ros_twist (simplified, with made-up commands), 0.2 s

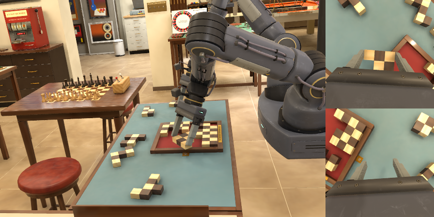R 472 -259 73, 35 25 -90, 58 -81 0, 69. L 453 111 73, 36 28 -89, 61 -79 0, 82. Base. Camera 325 1136 550, 17 -93 -33, -99 -14 -10

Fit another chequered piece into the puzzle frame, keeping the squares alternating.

right_twist: {linear: {x: -0.007, y: -0.261, z: -0.003}, angular: {x: -0.02, y: 0.07, z: -1.39}}
right_gripper: {position: 0.069}
left_twist: {linear: {x: 0.058, y: -0.228, z: -0.004}, angular: {x: -0.02, y: 0.01, z: 1.51}}
left_gripper: {position: 0.073}
cmd_vel: {linear: {x: 0.000, y: 0.000}, angular: {z: 0.00}}
